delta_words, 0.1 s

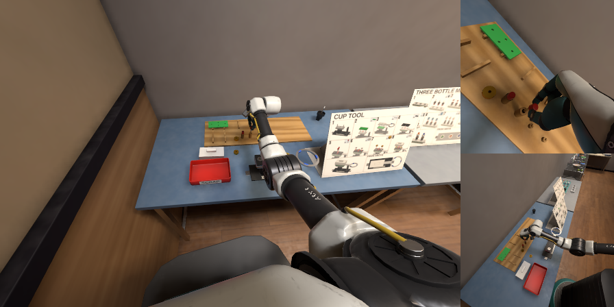R 115 571 667, 0 100 1, -34 -1 94, 3, tips 15 34 124, 16 58 125, 7 45 63, -10 43 56, -22 41 51. Base. Head -15 50. Camera 663, 0 77 64, 100 0 0

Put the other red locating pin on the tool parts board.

R down 6 near 1 close 3t501508498i501494497m500500500r500500500l501500500 B500500500
